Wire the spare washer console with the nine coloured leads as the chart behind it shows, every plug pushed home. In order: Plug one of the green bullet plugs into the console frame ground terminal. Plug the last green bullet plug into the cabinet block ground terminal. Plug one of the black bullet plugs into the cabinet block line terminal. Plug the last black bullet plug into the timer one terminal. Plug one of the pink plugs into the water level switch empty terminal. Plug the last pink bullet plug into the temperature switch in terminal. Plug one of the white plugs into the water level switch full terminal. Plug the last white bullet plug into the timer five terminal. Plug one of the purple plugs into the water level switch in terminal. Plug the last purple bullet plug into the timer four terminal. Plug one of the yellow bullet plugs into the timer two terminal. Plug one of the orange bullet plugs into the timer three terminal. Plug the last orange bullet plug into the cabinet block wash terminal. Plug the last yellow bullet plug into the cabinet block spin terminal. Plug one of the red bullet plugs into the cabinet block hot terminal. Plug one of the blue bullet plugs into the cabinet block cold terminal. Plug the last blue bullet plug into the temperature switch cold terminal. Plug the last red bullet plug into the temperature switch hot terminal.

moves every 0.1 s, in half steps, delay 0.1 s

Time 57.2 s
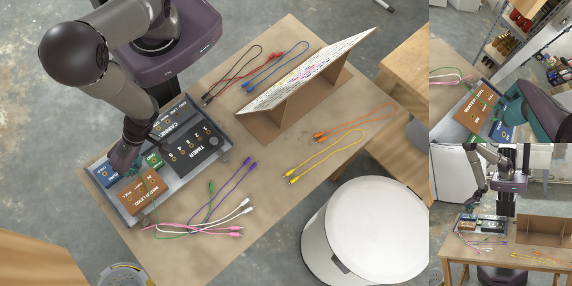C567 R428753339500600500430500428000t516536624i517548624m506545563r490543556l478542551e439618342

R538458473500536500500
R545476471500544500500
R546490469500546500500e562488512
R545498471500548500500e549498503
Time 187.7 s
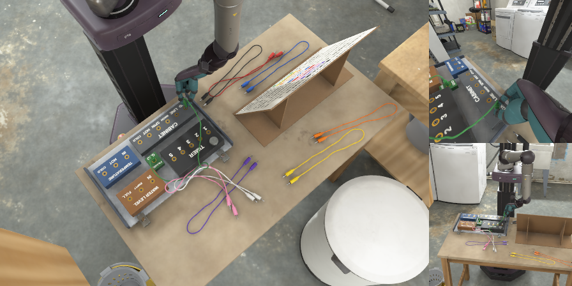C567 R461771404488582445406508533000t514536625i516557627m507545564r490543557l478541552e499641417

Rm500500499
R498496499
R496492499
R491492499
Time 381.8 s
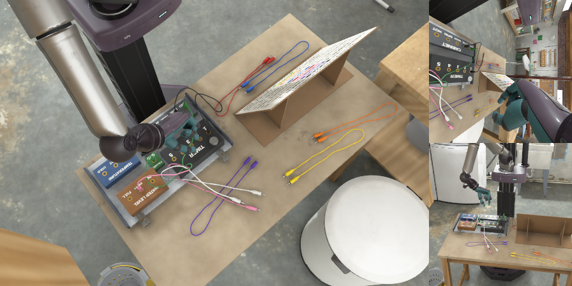C567 R476716345560579485515507599011t515529624i515565625m507544574r490540566l479539560e412608379

R526490516511498498500
hold
hold
hold
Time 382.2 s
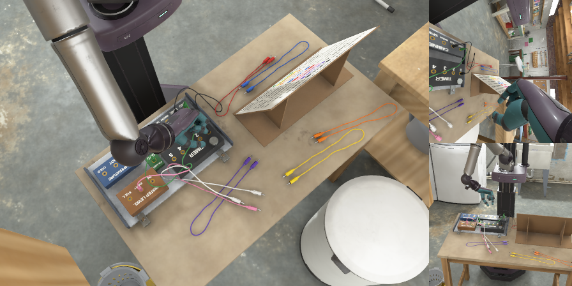C567 R481715348561579491514500599011t515529624i515565625m507544574r490540566l479539560e420609378

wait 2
R498500503
hold
R497500505
R498500503
hold
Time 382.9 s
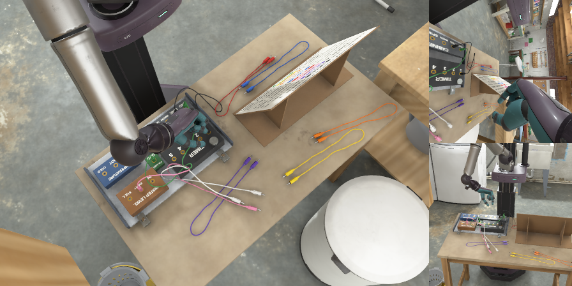C567 R480715348561579491514500599011t515529624i515565625m507544574r490540566l479539560e420609378

hold
B504500500
B514500500
B528500500
B540500500
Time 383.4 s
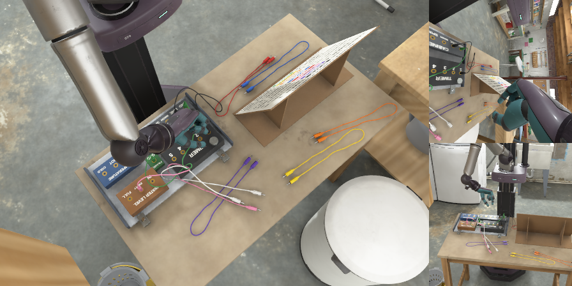C567 R481715347561579491514500599011t515529624i515565625m507544574r490540566l479539560e421609377

B549500500
B553500500
B551501500
B544501500
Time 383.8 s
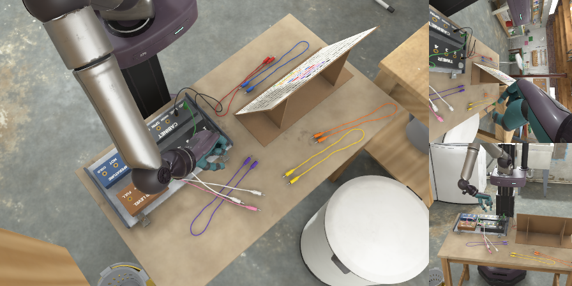C567 R494715331561579491514500599011t515529624i515565625m507544574r490540566l479539560e434609361

B533500500
B520500500
hold
hold
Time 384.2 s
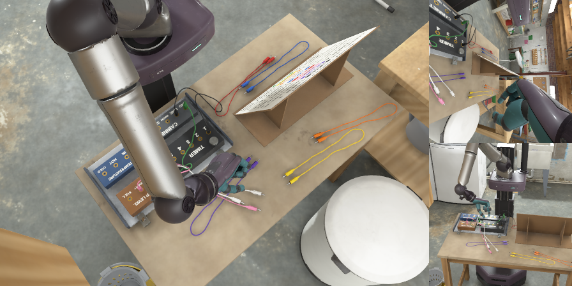C567 R504715319561579491514500599011t515529624i515565625m507544574r490540566l479539560e443608350

hold
hold
hold
hold
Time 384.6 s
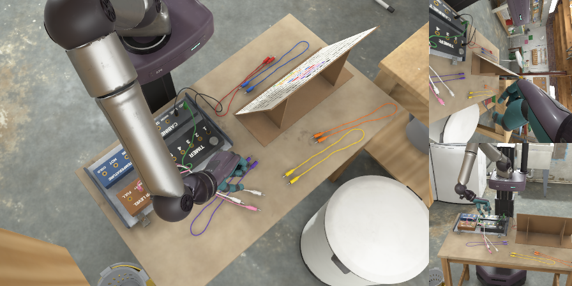C567 R504715320561579491514500599011t515529624i515565625m507544574r490540566l479539560e443609350

hold
hold
R510498483503498500500e524514487
R523500460506494499500e552530475
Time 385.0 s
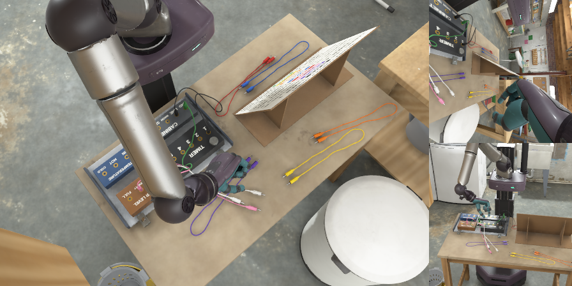C567 R504715319561579491514500599011t515529624i515565625m507544574r490540566l479539560e444609350

R540506433511492498500e587556461
R550518425514488498500e608578454
R546546456517488497500e594588454
R534578500514488498500
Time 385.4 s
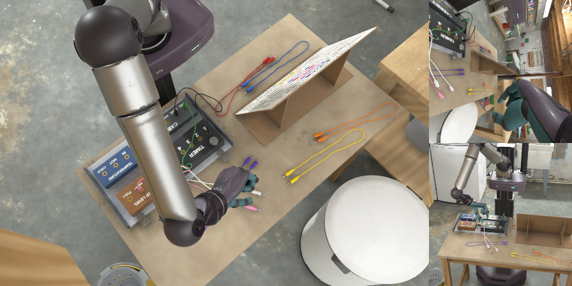C567 R510716310562579498510494599011t515529624i515565625m507544574r490540566l479539560e455616344

R513604541511492498500
R497616559
R491626557497504500500
R492632546489508502500
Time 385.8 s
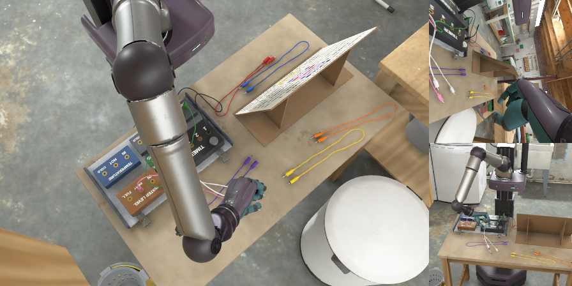C567 R514731313562578508504487599011t515529624i515565625m507544574r490540566l479539560e464629338

R495636528483512503500
R496632517480514503500
R496620509483514503500
R497602505486510502500
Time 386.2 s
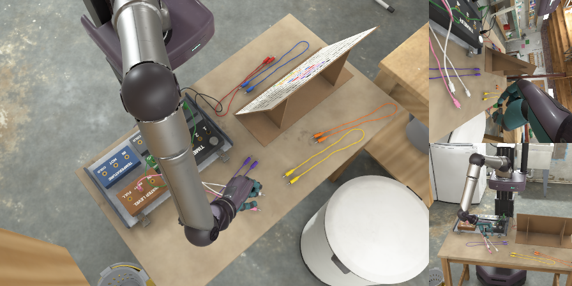C567 R513754319562579498510494599011t515529624i515565625m507544574r490540566l479539560e465638334

R498578503
R499556502
R499534502
hold
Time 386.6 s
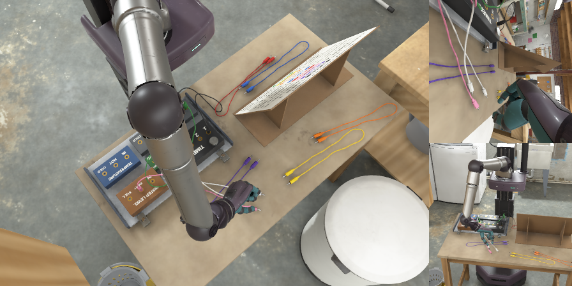C567 R513769319561579491514500599011t515529624i515565625m507544574r490540566l479539560e465648332

hold
hold
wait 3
R500496500
hold
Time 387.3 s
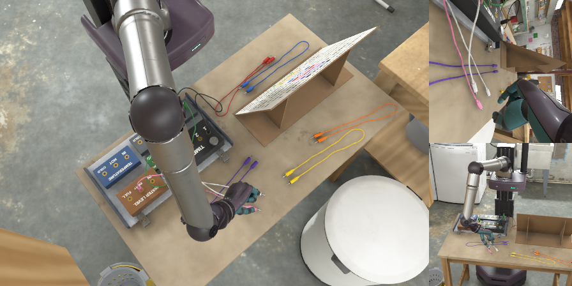C567 R513771319561579491514500599011t515529624i515565625m507544574r490540566l479539560e466649331

hold
hold
R499512502501504488500
R499524502501508478500
R498532503500512468500
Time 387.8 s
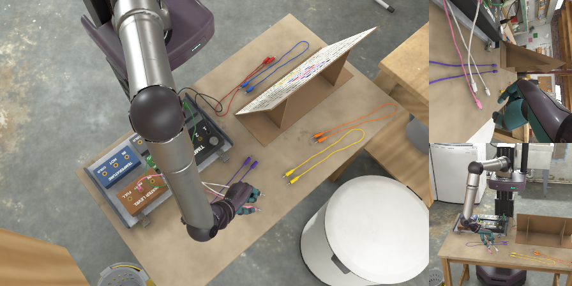C567 R513771319562578491515500599011t515529624i515565625m507544574r490540566l479539560e465650331

R499532504500512466500
R498536503500512466500
R498536503500510466500
R498536503500508476500
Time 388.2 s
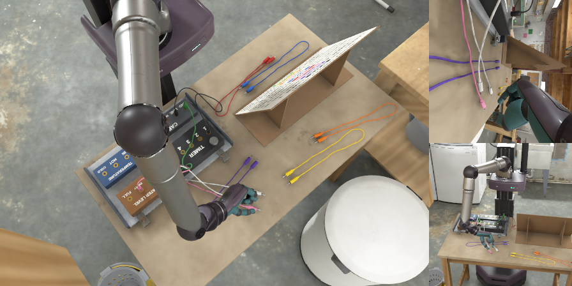C567 R513777319574566487521496598011t515529624i515565625m507544574r490540566l479539560e455660327

R498534503
R500526503
R500520503
hold
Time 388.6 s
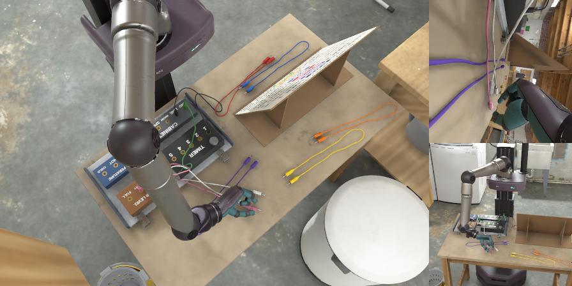C567 R513782319580557484524494597011t515529624i515565625m507544574r490540566l479539560e450670326

hold
hold
hold
R499502502498500499500
R499504502
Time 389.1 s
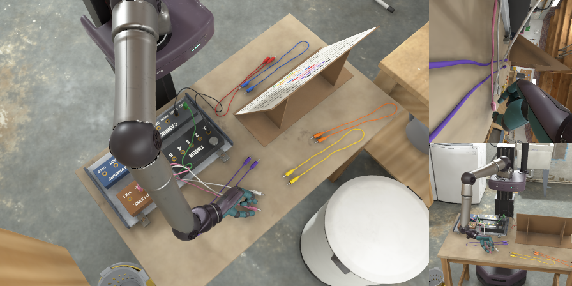C567 R513784319580557484524494597011t515529624i515565625m507544574r490540566l479539560e451671326

R498512503
R499518502
R499520502
R499516502
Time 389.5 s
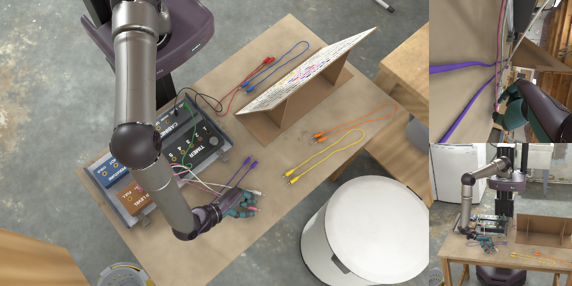C567 R513786319581557484524494597010t515529624i515565625m507544574r490540566l479539560e450673326

R500510503499500502500t502499501
R500508503i500499500
Rt503504500i501495499m500500499r500500499l500501499
Rt504508499i502491498m500500497r500500497l501500497
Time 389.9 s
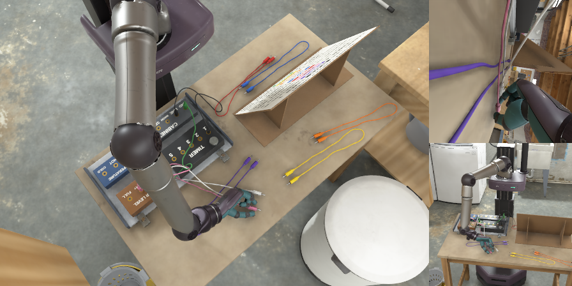C567 R513787319581557483524494597010t512529624i515565625m507544574r490540566l479539560e450674327

Rt504508498l501500497
Ri501491498m500500497r500500497l501500497
Rt503504499i501491498m500500497r500500497l501500497
Rm500500497
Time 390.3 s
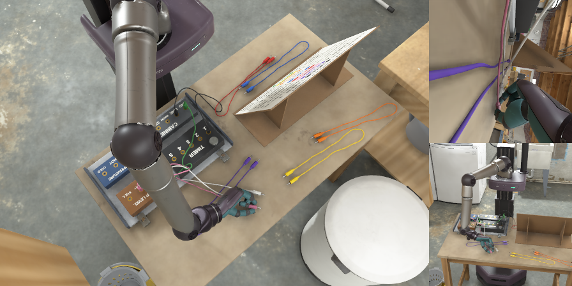C567 R513787319581556484524494597002t513536622i515563625m507544571r491540562l479539556e451674327

Rm500500497r500500497l500500498
Rt502502500i501491498m500500497r499500497l500500498
Rt502503499m500500497l500500498
R498506499t503504499i502490497m500500497r500501498l500501498
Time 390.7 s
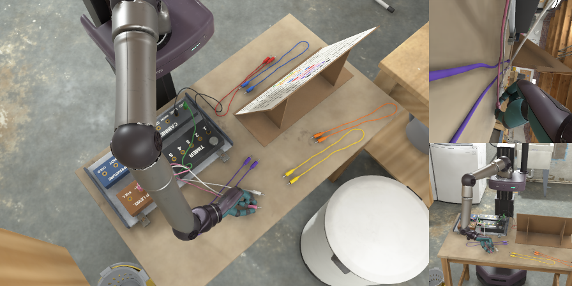C567 R513787320581556484523494597002t513537623i515562625m507544567r490540559l479539553e451674327

R498504499i502489497m500500497
hold
Rt502503499m500501498r499501499l500501499
R498506499
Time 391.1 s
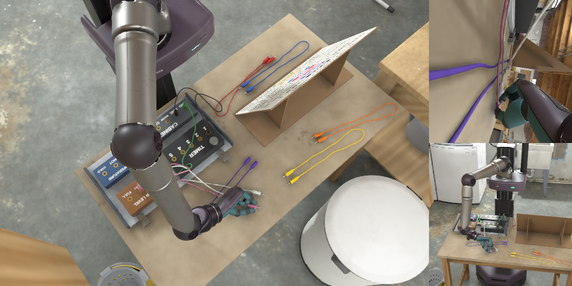C567 R513786320581557484524494597000t514538622i515561625m507544564r491541557l479540552e451674327

R498508499t502504499r499501499l500501499
Rr500502499
hold
hold
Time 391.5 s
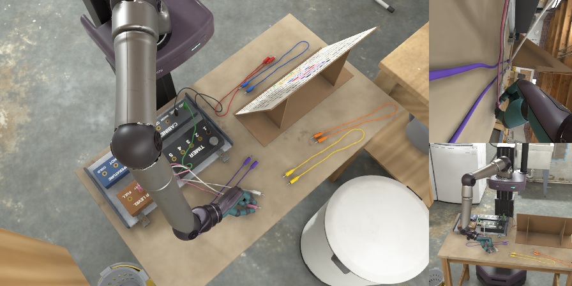C567 R513786320581557484523494597000t514538622i515561625m507545563r490542556l478541551e451674327

Rt502508498i502486495
R498506499i503485495
R498488499t502509498i503484495
R499464502t502509497
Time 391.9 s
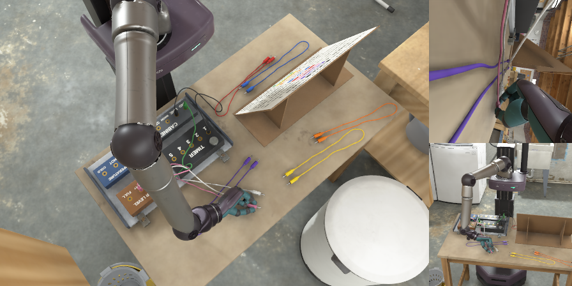C567 R513786320581557484524494597000t514539622i515561625m507545563r490543556l478541551e451674327

R499436502
R498414506t501507497i501491497
R495394504t501503499i500496499
R492380504m500500501r500500501l500500501
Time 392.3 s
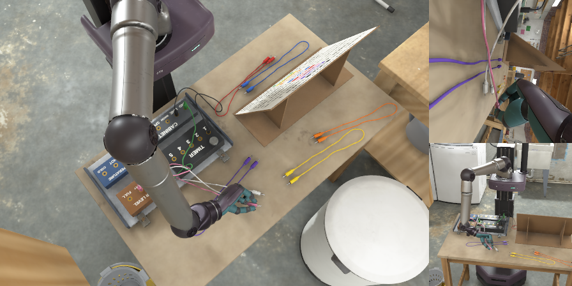C567 R513776320580557483524495597000t514537623i516559625m507545563r490543556l478541551e450665326

R481374506497496505500t501504499
R467378511492492511500t501506499i501493498
R448398515486486520500t501508498i501492497
R435420520480482528500t501509497i501490497m500500499r500500499l500500499
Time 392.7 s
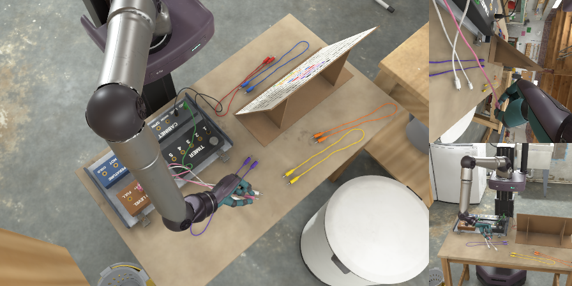C567 R509756320578560483522499598001t515537623i516559625m507545564r490543557l478541552e448644330

R423440522478478531500t501510496i502489496
R418452523476476534500t501512496i502488496
R415462520474476533500t501512496i502487495
R416466521474474533500t502513496i502486495e516424553
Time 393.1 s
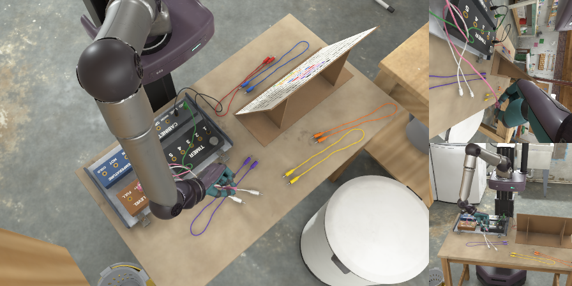C567 R496746324569571484509514599000t514537623i516559625m507545563r490543556l478541551e451625338

R417472520474472530500
R418474518475470529500
R418478518473468528500
R421480518473468528500
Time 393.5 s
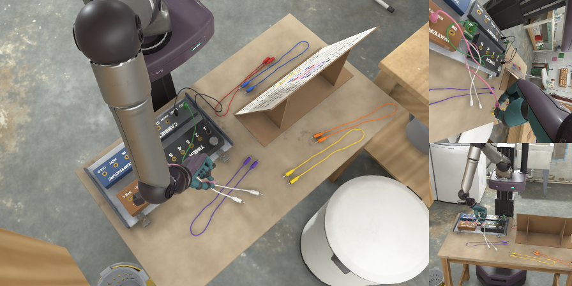C567 R482742327558579482489529595000t514538623i516559625m507545563r490543556l478541551e453613347

R423482519474466526500
R426484518475466524500
R427486517477464523500
R430488516478462521500
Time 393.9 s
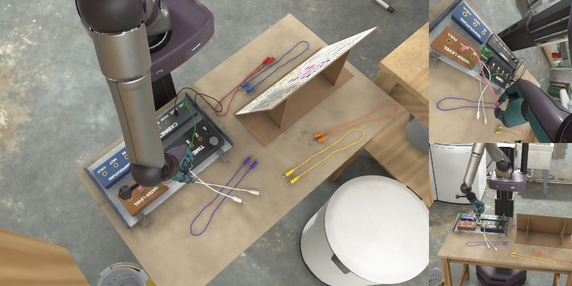C567 R469739330550584480467540585000t514538623i516559625m507545563r490543556l478541551e456605355

R431490517479460519500
R434492517479460519500
R437494517480460518500
R438496518481458516500
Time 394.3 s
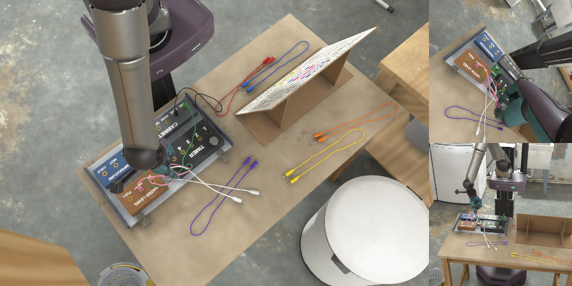C567 R457738332545587480444545569000t514538623i516559625m507545563r490543556l478541551e457600361

R440496516484458516500
R441498517484456516500t501511496i502488496
R444498517484456513500t501513495i502486495
R447498516485456511500
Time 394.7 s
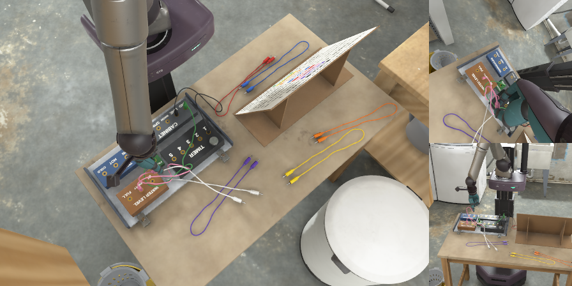C567 R447737335542589483425545548000t514538623i516559625m507545563r490543556l478541551e458597365

R448500517485456511500
R451500517486454510500
R455502519487454508500
R456502518487454508500
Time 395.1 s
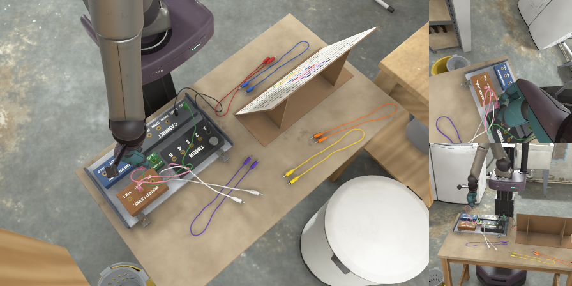C567 R439737337542590486413544523000t514538623i516559625m507545563r490543556l478541551e457596367

R457504519488454506500
R460504518488454506500
R463506518489454505500
R465508519488454504500t502510496i502488496
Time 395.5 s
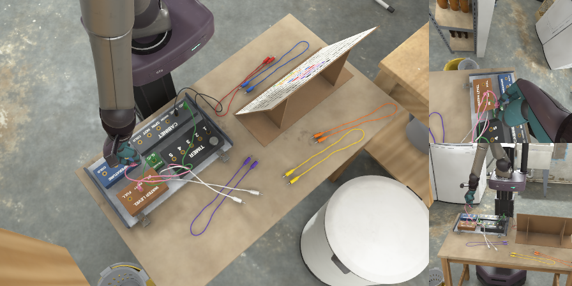C567 R432738340541591491409541495000t514538623i516559625m507545563r490543556l478541551e454596367

R465508519489454502500t502512496i502487496
R466508520487454501500t502510496i502489496e465510480
R469508520487452501500t501512496i502487496e462514478
R472508522487452501500t501510496i502488496e461518475
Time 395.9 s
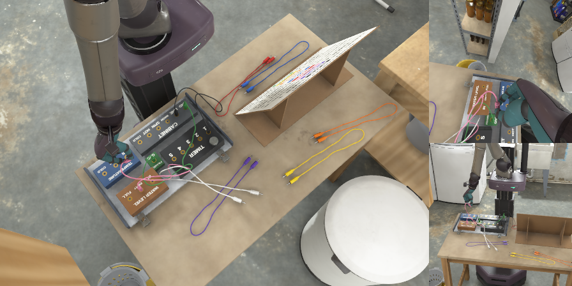C567 R426740343542591497414539468000t514538623i516559625m507545563r490543556l478541551e448597364

R475510521487454498500t502512496i502487496e454520472
R475510521485454497500t501507498i501492497
R477512523485454497500t501504499i501495498
R478512524483454496500m499500501r500500501l501500501
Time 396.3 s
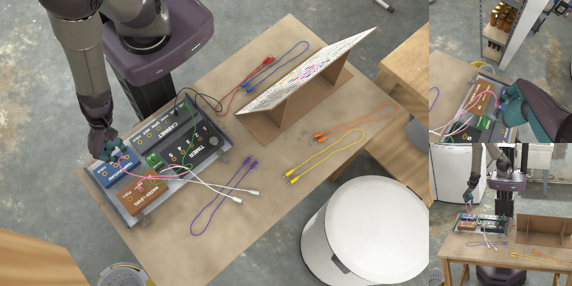C567 R422741347543590501426536443000t514537623i516559625m507545563r490543556l478541551e441600359

R480512525482456494500
R481514523480458493500
R481514523479458492500
R483516524477458491500
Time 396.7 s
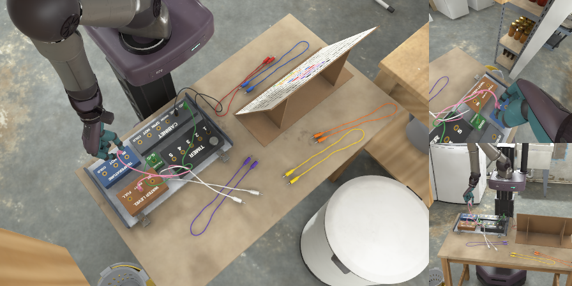C567 R418744351545589504445531422000t514537623i516559625m506545563r490543557l478541552e430606354

R484516526475458490500t501506498m500500501
R486518527474460491500
R487518525471462489500t501505499
R488520524469466488500
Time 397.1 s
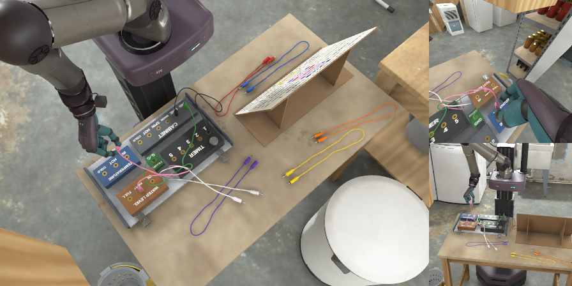C567 R416746355548587503467521408000t514537623i516560625m506545564r490543557l478541552e416615350

R489522522468468487500t501506498i501493498
R489526522465470487500t501505499i501494499
R491540520468476490500
R491556520474482491500
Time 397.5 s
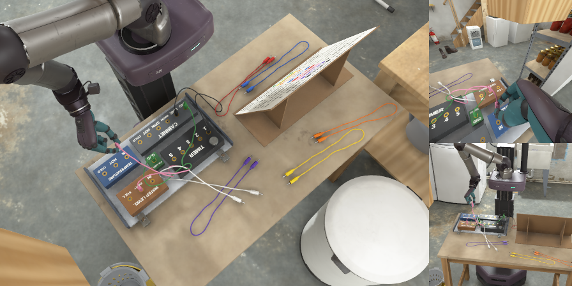C567 R414750358554584496487504401000t514537623i516560626m506545564r490543557l478541552e400628350

R497572515485490494500
R499578509492496497500
R502572504t501507497i501493497
R500558503t500505498i500494498
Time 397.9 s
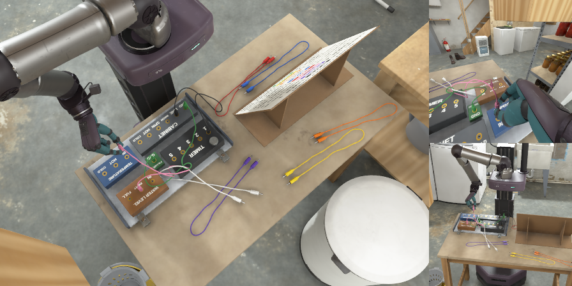C567 R413762360558581492493495400000t514537624i516560626m506545564r490543557l478541552e388645351

R502536501t501506498i501493498
hold
hold
hold
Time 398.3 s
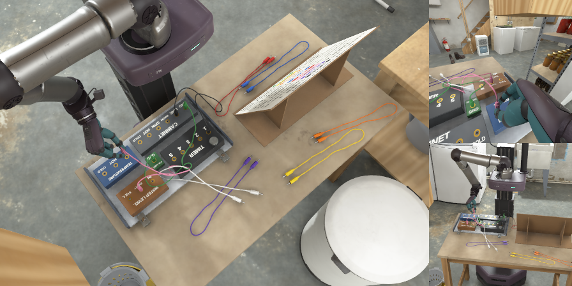C567 R413768360558581492493495400000t514537623i516560626m506545564r490543557l478541552e385652351

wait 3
R502500501
hold
hold
R502510501
R500518500500502497500
R500520500
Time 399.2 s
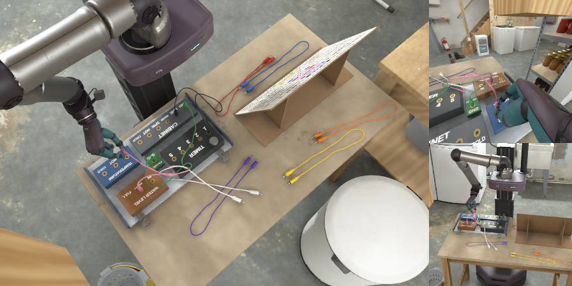C567 R413768360557581492492495400000t514537623i516560626m506545564r490543557l478541552e385653351

R500516500
R500510500
R502506501
hold
